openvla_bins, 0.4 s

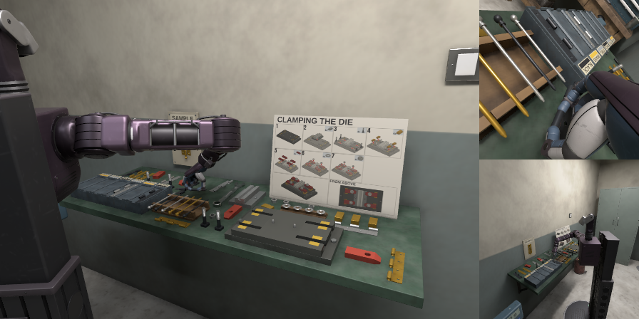R -166 117 1120, 5 95 30, -97 -3 26, 11, tips 15 22 91, 14 54 93, 5 38 53, -8 35 47, -18 35 43. Base. Camera 469, -5 -95 -29

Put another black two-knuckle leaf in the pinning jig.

89 97 124 130 155 136 0 128 128 128 128 128 128 128 128 128 128 128 128 128 128 128 128 128 128
